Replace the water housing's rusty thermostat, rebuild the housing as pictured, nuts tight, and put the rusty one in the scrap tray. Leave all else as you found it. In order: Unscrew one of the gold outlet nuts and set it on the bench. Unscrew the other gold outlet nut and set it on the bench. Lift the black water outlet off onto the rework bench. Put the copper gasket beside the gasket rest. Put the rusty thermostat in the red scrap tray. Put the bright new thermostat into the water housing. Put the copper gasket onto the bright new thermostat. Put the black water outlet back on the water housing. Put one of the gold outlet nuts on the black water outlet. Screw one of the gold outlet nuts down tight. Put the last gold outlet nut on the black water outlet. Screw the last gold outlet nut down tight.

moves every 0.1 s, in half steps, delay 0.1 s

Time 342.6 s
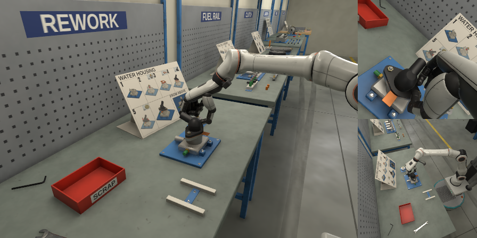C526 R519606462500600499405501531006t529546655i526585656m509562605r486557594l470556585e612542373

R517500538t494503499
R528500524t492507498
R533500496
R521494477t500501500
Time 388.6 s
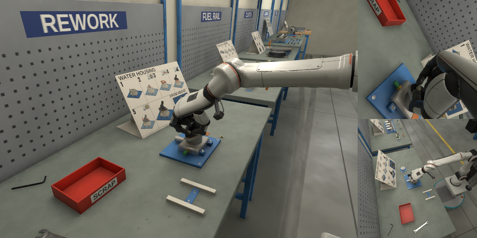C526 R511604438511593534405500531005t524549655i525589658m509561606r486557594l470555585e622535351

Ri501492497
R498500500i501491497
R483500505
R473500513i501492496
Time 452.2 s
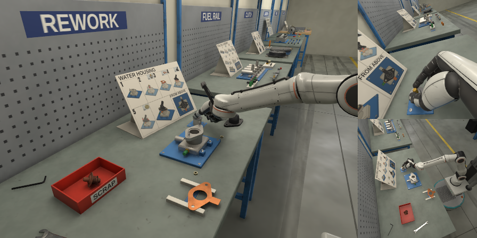C526 R524615505441562552566500575000t521551677i524583678m508562606r486557594l470555585e607543373

Rt500505498i500495498m500500498r500500499l500500499
Rt501511496i501490496m500499495r500500496l500500496
Rt502515495i502486495m501499495l501500496
Rm501500495r500500496l501501496
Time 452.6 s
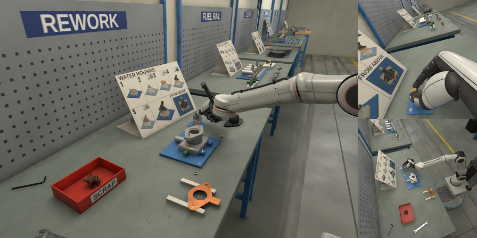C526 R524615505441562552566500575000t521552677i523582678m508562604r486557592l470555584e607543373

Rm501500495r500500496l501501496
Rm500500495r500500496
Rt501514496m500500496r500501496l500501497
Rm500500496r499501496l500501497
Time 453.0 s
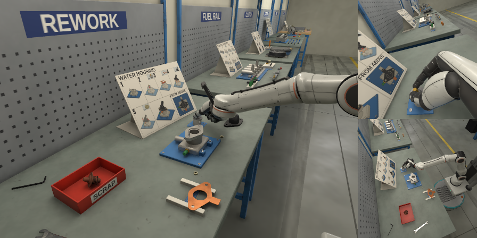C526 R524615505441562552566500575000t521553676i523582678m509561598r486557587l470556578e607543373

Rm500500496r499501496l500501497
Rm500500496r499501496l500501497
Rt501514495m500501496l500501497
R501496496
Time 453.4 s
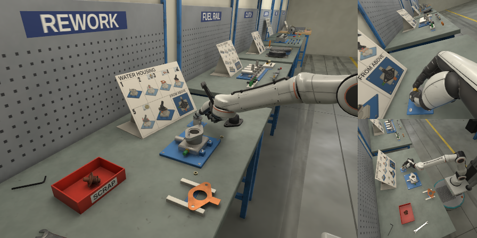C526 R524615505441562552566500575000t521553676i523582678m509562593r486558582l469558575e607543373

Rm500502498r500502498l500501498
hold
hold
R502482498
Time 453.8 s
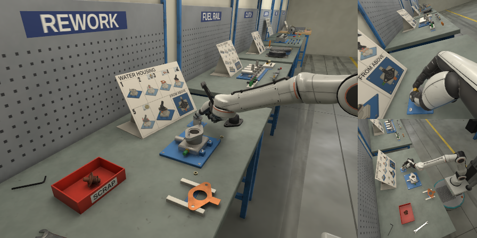C526 R524615505441562552566500575000t521553676i523582678m509564590r486560580l469559572e607543372

R502466498
R502456498
R502456498
R500450498
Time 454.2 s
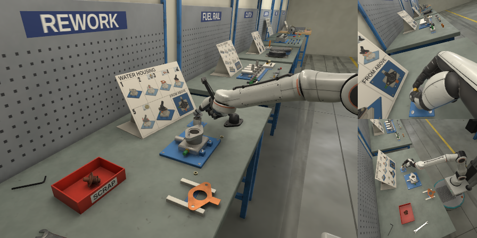C526 R524609505441561552566500575000t521553676i523582678m509564590r486560579l469559572e608542371

R501444494
R503428476
R505418454
R503428429500496500500
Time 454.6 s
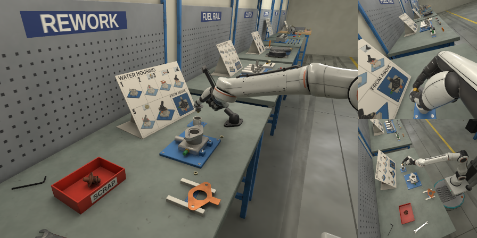C526 R524594501441561552566500575000t521553676i523582678m509564590r486560579l469559572e613539365

R499452412498492500500
R495476399500488500500
R492496395500484500500
R490506394498482500500
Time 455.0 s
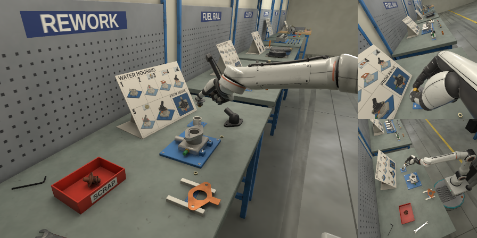C526 R524585484438561549562500578000t521553676i523582678m509564590r486560579l469559572e620535355

R492506395498482500500
R491508397498484500500
R490510404498484500500
R485522428498488500500
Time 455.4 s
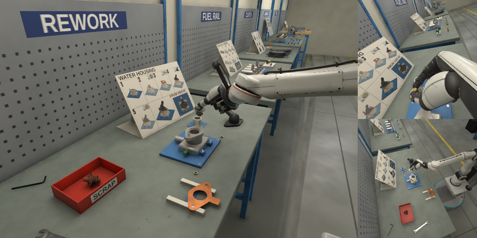C526 R521586461433561542553499585000t521553676i523582678m509564590r486560579l469559572e632534344

R482532456498492500500
R480540476
R484538489
R493536495
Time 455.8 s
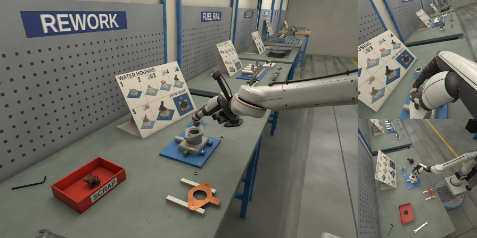C526 R518592449431561538548500588000t521553676i523582678m509564590r486560579l469559572e635534342

R500532498
R502530500
R502524500
R502514498
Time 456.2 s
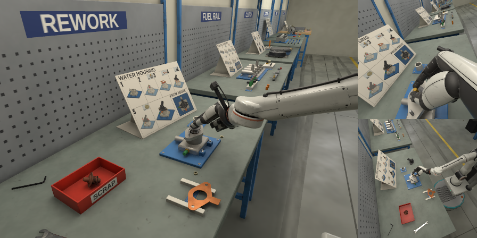C526 R516601449430561537547500588000t521553676i523582678m509564590r486560579l469559572e632534344

hold
hold
hold
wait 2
R502498502
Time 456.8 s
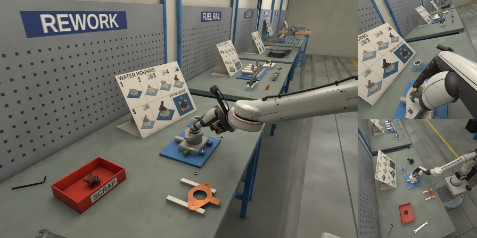C526 R516602449430561537547500588000t521553676i523582678m509564590r486560579l469559572e632534344

hold
hold
Rt503513496m500500499r500501500
hold
R500500500
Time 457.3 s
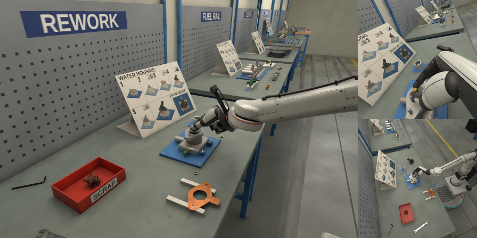C526 R516602449430561537547500588000t521553676i523582678m509564590r486560579l469559572e632534344

R498504500
R496506499
R498508500
R500506502
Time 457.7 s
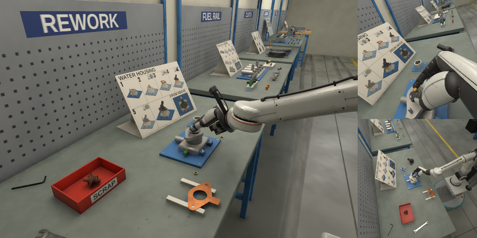C526 R516603449430561537547500588000t521553676i523582678m509564589r486561579l469559572e631534344

hold
R499500504
R498500502
R499502496
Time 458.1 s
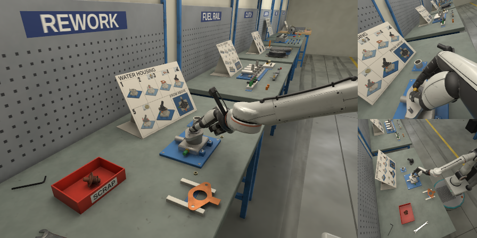C526 R516603449430561537547500588000t522553676i523582678m509564589r486561579l469559572e631534345

R501502494
R505500497
R508500502
R507500505
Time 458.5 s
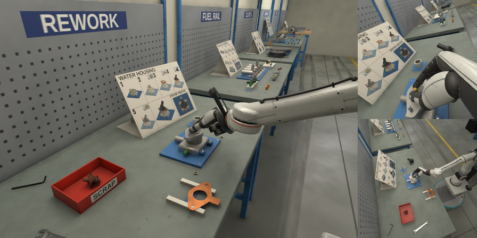C526 R516604449430561537547500588000t522553676i523582678m509564589r486561579l469559572e631534344

R501500504
R495498503
R494496499
R497498495t500513496i501486496
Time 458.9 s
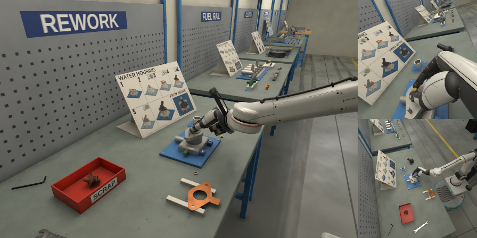C526 R516604450430562537547500588000t522553676i523582678m509564589r486561579l469559572e631534345

R501498496
R504500499
hold
R502502500t502510497i502490496
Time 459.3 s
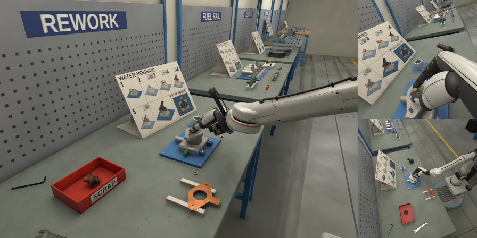C526 R516604449430562537547500588000t520553676i522582678m509564589r486561579l469559572e631534345

Rt501504499i501497499
R502500500t500499500i500501500
Ri499501500
Rt499498500i499502500
Rt500498500i500502500
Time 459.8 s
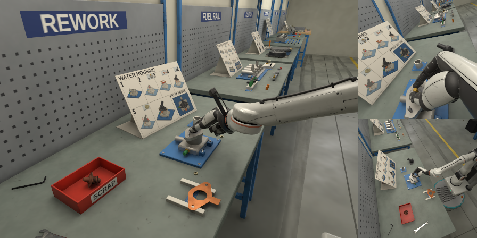C526 R516604449430561537547500588002t521551676i522583678m509564589r486561579l469559572e631534345

Rt500494500i499506500m500499502r500499502l500499502
Rt500489500i499508500m500500503r500496505
Rt500488500m500498510r500497509l500499506
Rt500489500m500499506r500499506l502496506
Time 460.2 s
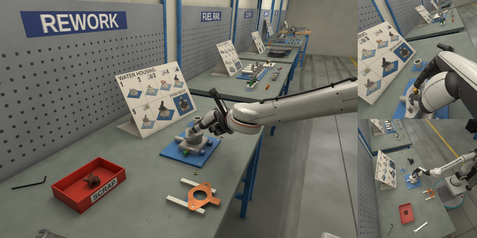C526 R516604449430561537547500588010t521545676i522590678m510563591r486558583l468558574e631534345

Rt500495500m499499510r500500504l502498508
Rm499500507r500500503l501499505
R502498498m499500507l500501504
R509490496t500501501r500500503l500500503
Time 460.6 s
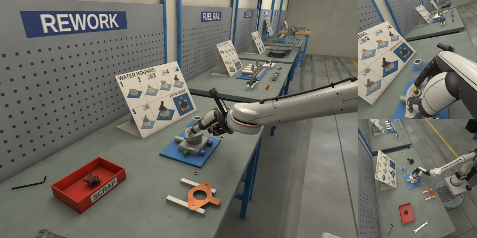C526 R516604449430561537547500588019t521537676i522593678m509561602r486558589l470556582e631534345

R518482493t500503501m500501502r500500503
R526476491t500503500r500500503
R533476486t500503500m500500501
R543478480i500499500
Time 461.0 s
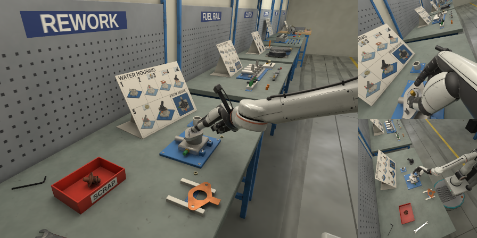C526 R521600447430561537547500588016t521540677i522593678m509562605r486557593l470556585e637534341

R548480475m499500501
R541484479
R527490487
R513496494i501500500
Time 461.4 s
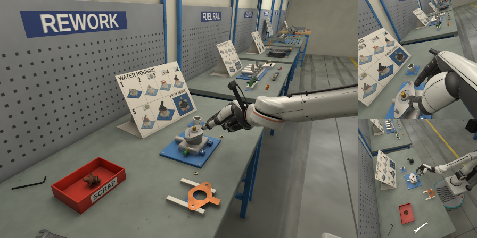C526 R529596443430561537547500588015t521541677i522593678m508562605r486557593l470556585e645534336

hold
R500500500m499500500
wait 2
Rt500498500i500502500m499500500
Rt500487502i499516503
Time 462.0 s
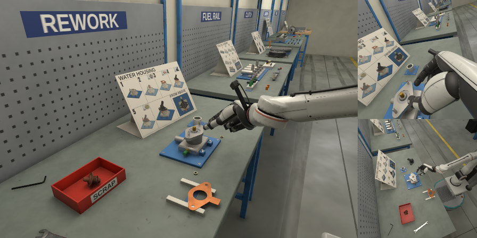C526 R530596442430561537547500588015t521541677i523593678m507562605r486557593l470556585e646535335

Rt499467503i499533503m499500500
Rt500457500i500548498
Rt500458496i501536496
Rt501473495i501523495
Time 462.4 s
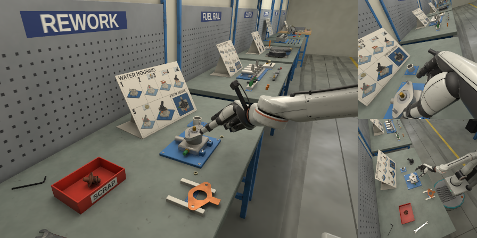C526 R530596442430561537547500588081t521498678i523639679m506562605r486557593l470556585e646535335

Ri500509498m501500500
hold
Ri499501500m501500500
R500498498500500498500t500508502i499491502m501500500
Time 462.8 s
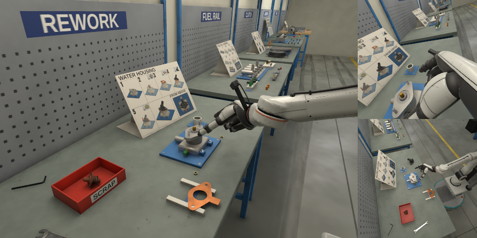C526 R530596442430561537547500588099t522484675i523649676m507562605r486557593l470556585e646535335

R503496486497500493500t500514502i499488502
R503496472494500491500t500516501i499488501
R504494460492502486500t500512500i499494498m501500500
R505492454491500482500t499509500
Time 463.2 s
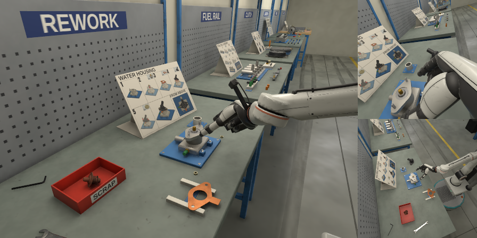C526 R530596438434566536547500588076t522500677i522633680m508562605r486557593l470556585e647535335

R505492452489500482500t500511500i500495499
R503494452487500481500t500512500i500491500
R503496452487498481500t500510500i500487500
R503496452488498479500t500509500i500489500
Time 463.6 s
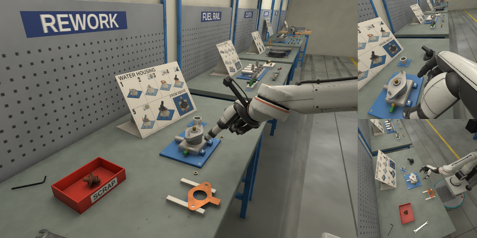C526 R532595427444577531548500588059t522513677i522624678m509562605r486557593l470556585e649535336

R503496452487500481500t500509495i500488495
R501498451489500482500t500509490i500488487
R499500451489498482500t500509485i501488481
R499504451489498482500i502490484
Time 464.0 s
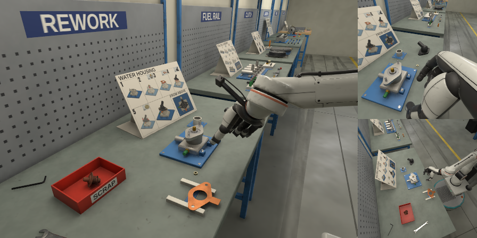C526 R533595414457587524548500588036t522526667i522605665m509562605r486557593l470556585e648535339

R499508453489500482500t501504490i502490491
R497510453489500482500t502508492i502490497
R495512454489500484500t502512494i500494500
R494516456489500484500t500500499i500499500
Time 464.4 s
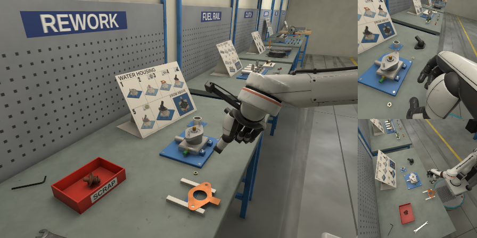C526 R533597403469593518548499588021t523535656i524593657m509562605r486557593l470556585e643534341

R492520456489500484500t500500499i500498499m500500498r500500498l501500498
R490522457491500484500t500497499i500499499m499500500r500500501l501500500
R489522459490500486500t501506499m500500501r500500501
R489526459490500486500t500504499i500498500m500500501r500500501l500500501
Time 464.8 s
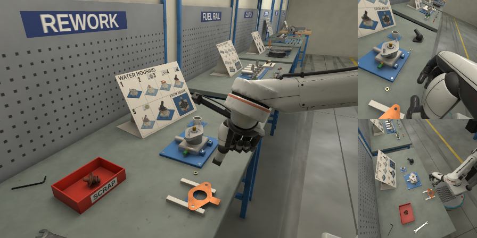C526 R532602393480597512549499587020t524536655i524592656m509562605r486557594l470556584e635534343

R489528461492498488500t501507498i501495498m500500497r500500497l500500497
R489528463492498488500t500500499i500500501m500501500r499500500l500499500
R489528463492500488500t500503499i500498499m500500499r500500499l500500499
R489528463492500488500t500500501i499502501m500500502r500500502l500500502
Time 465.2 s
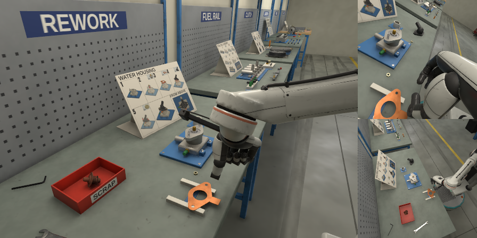C526 R529609384489599507548499588015t524540654i525591656m509562604r486557593l470555584e627534343

R489528463492500488500i500499500
R489528463492500488500i500501501
R492524468492500490500
R492518476493500493500i500501500
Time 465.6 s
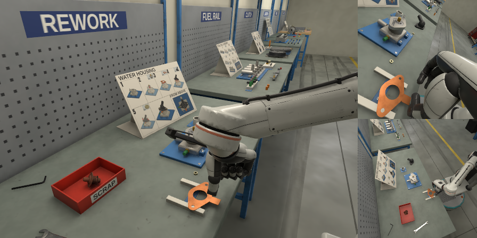C526 R528615377498600502549499587014t524541654i525591657m509561605r486557594l470556585e620535343

R496510487
hold
hold
hold
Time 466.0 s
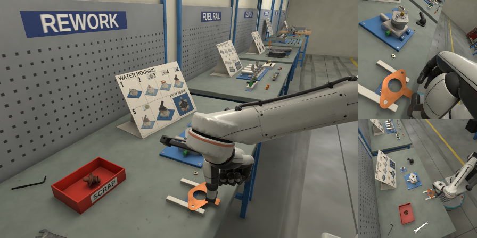C526 R527617374500600500549500587015t524541654i525592656m509562605r486557594l470556585e617535343

hold
R502514500
R504530501
R504540501500498500500
